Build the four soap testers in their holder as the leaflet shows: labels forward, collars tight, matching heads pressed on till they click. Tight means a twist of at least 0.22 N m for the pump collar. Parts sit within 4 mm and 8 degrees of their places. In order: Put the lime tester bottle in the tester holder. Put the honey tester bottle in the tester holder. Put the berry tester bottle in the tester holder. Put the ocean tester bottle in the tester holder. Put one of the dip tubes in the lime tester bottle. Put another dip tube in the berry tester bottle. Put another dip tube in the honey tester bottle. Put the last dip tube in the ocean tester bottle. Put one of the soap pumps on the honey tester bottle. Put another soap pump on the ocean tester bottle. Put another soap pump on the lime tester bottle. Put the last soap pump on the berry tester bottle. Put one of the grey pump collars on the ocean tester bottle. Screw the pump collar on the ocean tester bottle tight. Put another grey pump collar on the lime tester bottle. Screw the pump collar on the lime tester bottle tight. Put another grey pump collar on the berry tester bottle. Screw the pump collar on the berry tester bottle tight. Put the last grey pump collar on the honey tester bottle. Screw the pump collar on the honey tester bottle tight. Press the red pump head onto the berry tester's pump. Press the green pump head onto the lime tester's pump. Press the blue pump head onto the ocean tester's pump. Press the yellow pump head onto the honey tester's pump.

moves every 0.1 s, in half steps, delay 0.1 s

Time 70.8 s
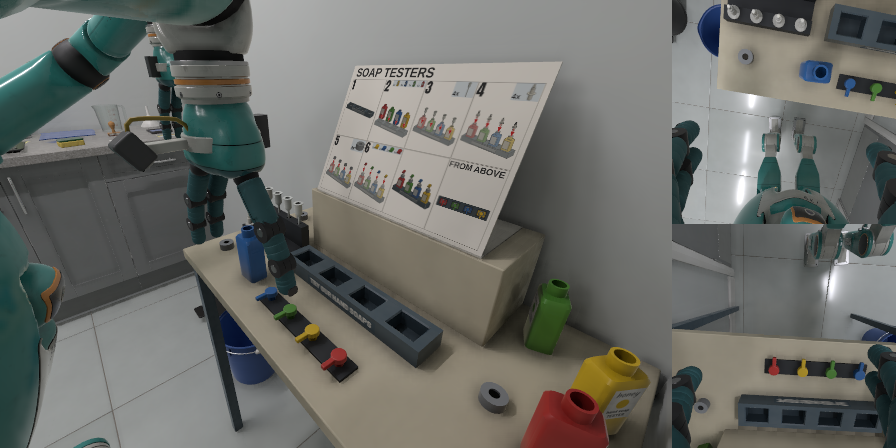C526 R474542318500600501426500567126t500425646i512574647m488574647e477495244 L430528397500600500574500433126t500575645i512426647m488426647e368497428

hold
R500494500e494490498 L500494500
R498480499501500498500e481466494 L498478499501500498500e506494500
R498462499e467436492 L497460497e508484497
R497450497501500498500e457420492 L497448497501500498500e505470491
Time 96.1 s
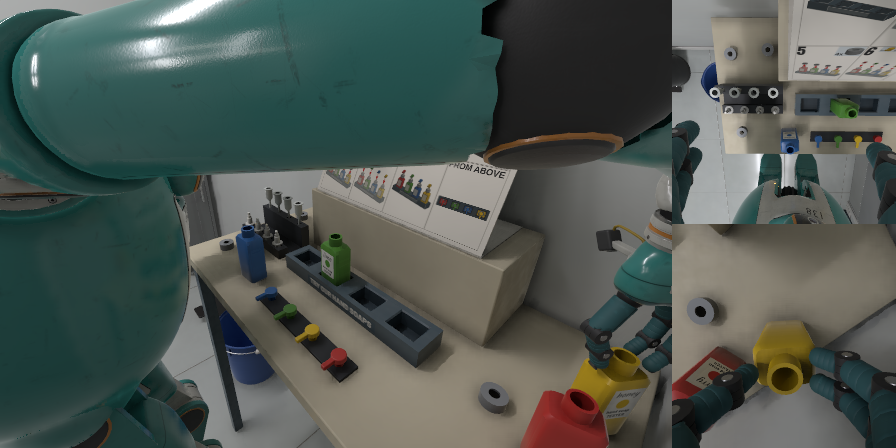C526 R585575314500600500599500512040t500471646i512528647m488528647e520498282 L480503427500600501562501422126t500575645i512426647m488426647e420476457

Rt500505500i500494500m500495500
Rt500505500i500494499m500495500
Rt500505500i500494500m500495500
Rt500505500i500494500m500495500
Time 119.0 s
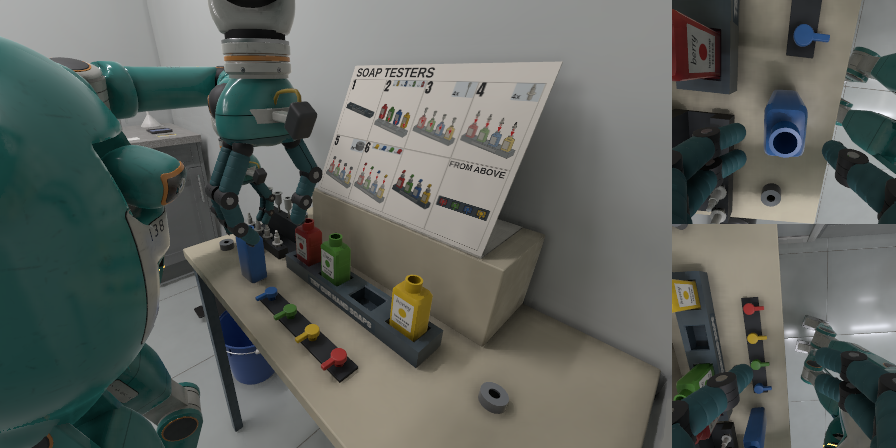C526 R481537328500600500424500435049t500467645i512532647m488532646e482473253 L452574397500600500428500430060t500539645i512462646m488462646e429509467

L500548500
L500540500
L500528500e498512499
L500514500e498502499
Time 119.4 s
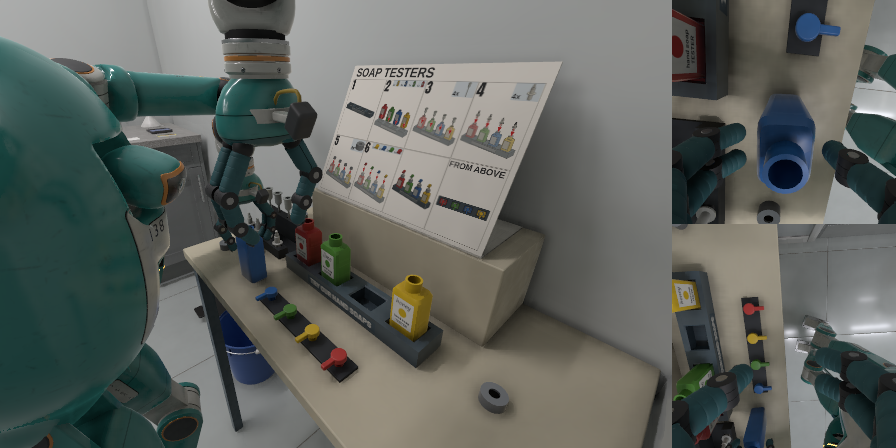C526 R481537328500600500424500435049t500467645i512532647m488532646e482473253 L452583397500600500428500430060t500539645i512462646m488462646e429516467

hold
R500502500
hold
L500500500t500496500i500504500m500504500
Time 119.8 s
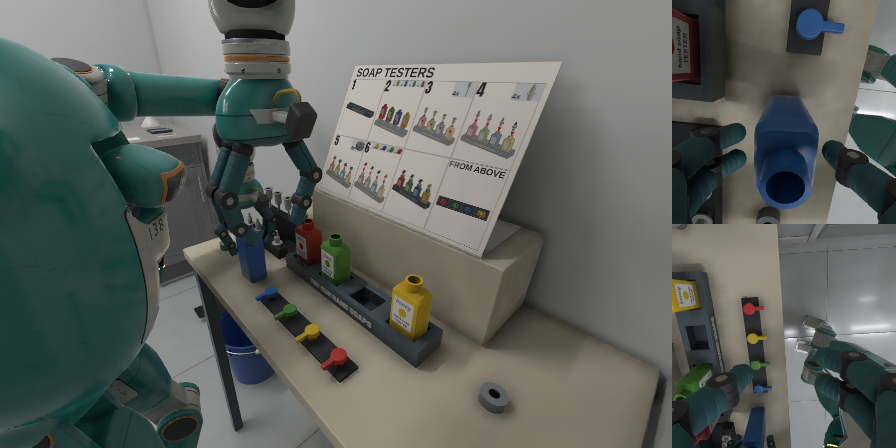C526 R481538328500600500424500435049t500467645i512532647m488532646e482473253 L452585397500600500428500430060t500539645i512462646m488462646e429516467

Lt500495500i500505500m500505500
Lt500495500
Lt500495500i500505500m500505500
Lt500495500i500505500m500505500
Lt500495500i500505500m500505500
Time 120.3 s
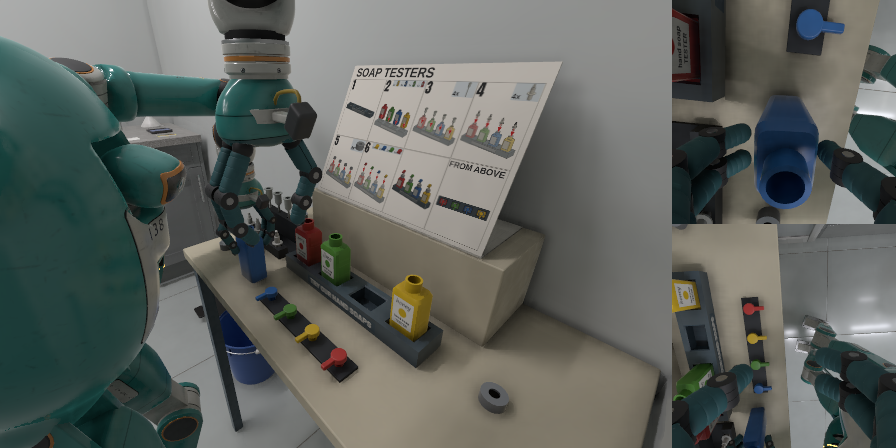C526 R481538328500600500424500435049t500467645i512532647m488532646e482473253 L452585397500600500428500430050t500534645i512467646m488467646e429516467

Lt500495500i500505500m500505500
Lt500495500i500505500m500505500
Lt500495500i500505500m500505500
Lt500499500i500501500m500501500
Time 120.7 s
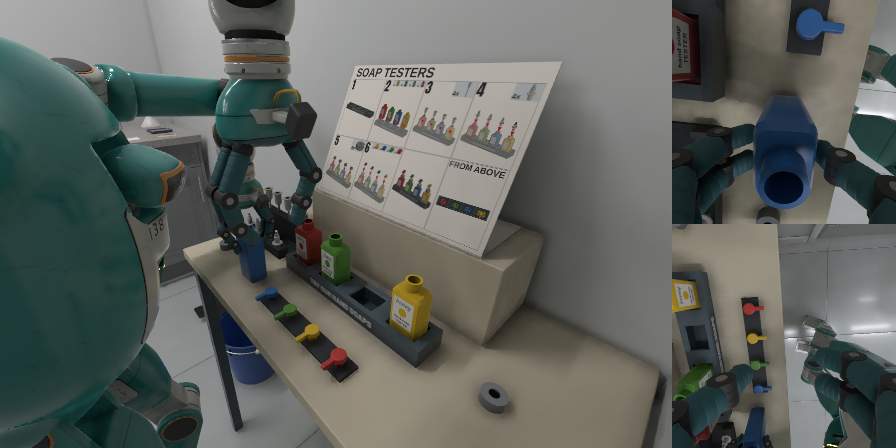C526 R481537328500600500424500435049t500467645i512532647m488532646e482473253 L451585397500600500428500430040t500529646i512472647m488472647e429516467

Lt500493498i500505499m500505499
Lt500486496i500509498m500509498
L501496498t500482494i500512496m500512496
L507478495t500484495
L517458486t500483495i500514496m500514496
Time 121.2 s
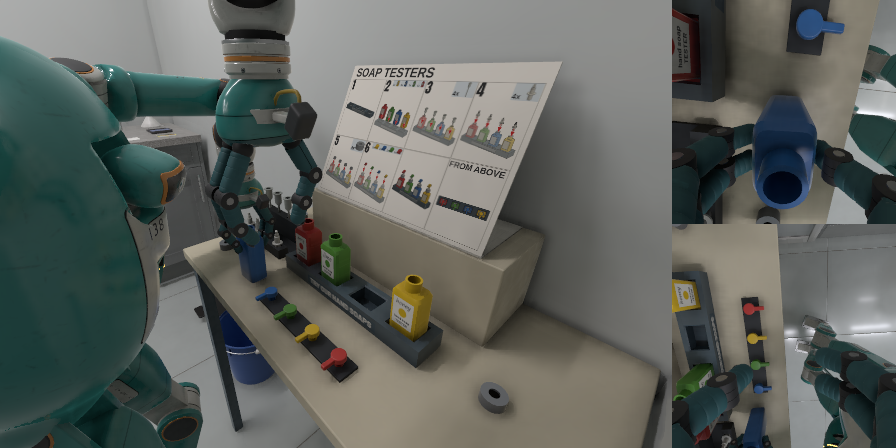C526 R481538328500600500424500435049t500467645i512532647m488532646e482473253 L452585397500600500428500430037t500527645i512473647m488473647e429516467

L547452464
L577458442
L593468430
L597478425
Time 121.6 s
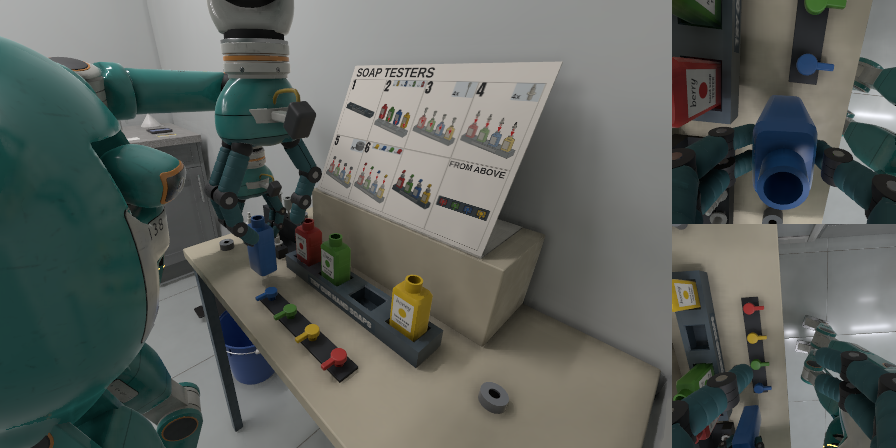C526 R481537328500600500424500435049t500467645i512532647m488532646e482473253 L461576389500600500428500430037t500527645i512473646m488473646e437511459

L598484426
L601484429
L606484436498500499500
L605486446498492499500
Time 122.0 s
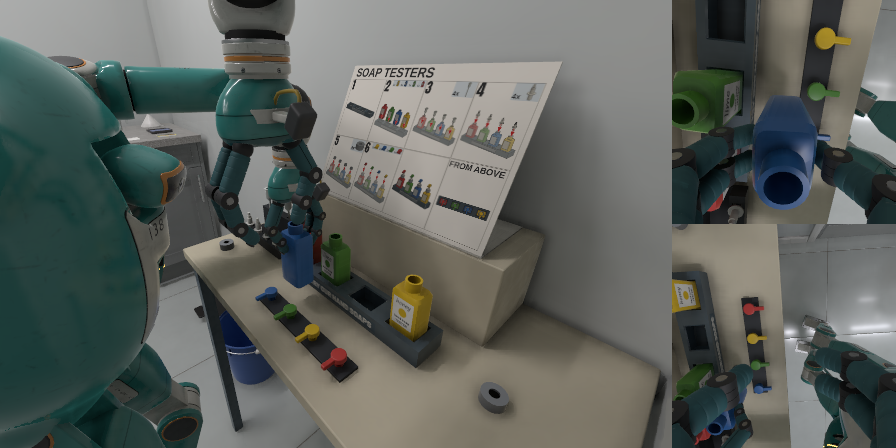C526 R481537328500600500424500435049t500467645i512532647m488532646e482473253 L483571373499600500428500430037t500527645i512473646m488473646e450510439

L576490468500456497500
L543494487500418497500
L527496497500400497500
L521498497501398498500
